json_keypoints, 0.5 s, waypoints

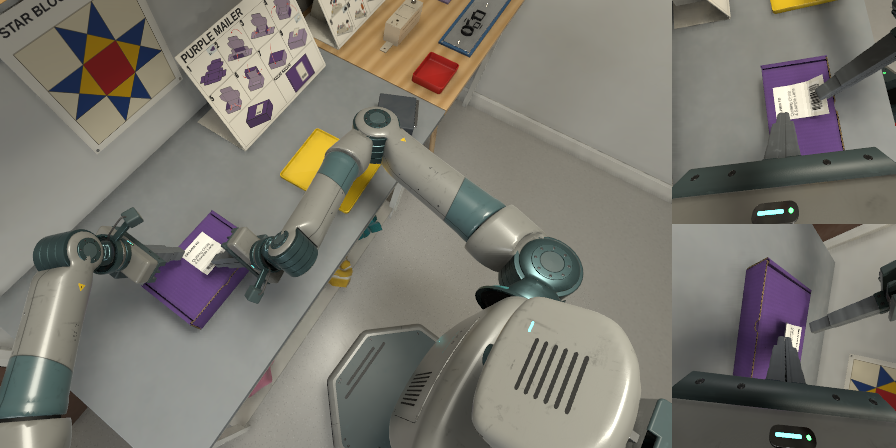R 612 79 113, 67 31 -68, 70 5 71, 0. L 693 128 126, 2 -41 -91, -100 -6 1, 0. Base. Camera 249 131 911, 24 -33 -91, -79 -62 1
{"right": {"points": [532.6, 41.0, 193.9, 605.4, 78.2, 105.5, 619.5, 79.1, 119.8]}, "left": {"points": [691.1, 177.1, 236.0, 683.2, 127.8, 126.5, 703.2, 129.0, 126.3]}, "base": [0.0, 0.0, 0.000]}

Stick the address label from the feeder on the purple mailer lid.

{"right": {"points": [529.7, 41.1, 184.9, 602.4, 78.4, 96.4, 616.5, 79.3, 110.6]}, "left": {"points": [696.9, 131.1, 197.3, 689.5, 81.6, 87.8, 709.6, 82.9, 87.7]}}
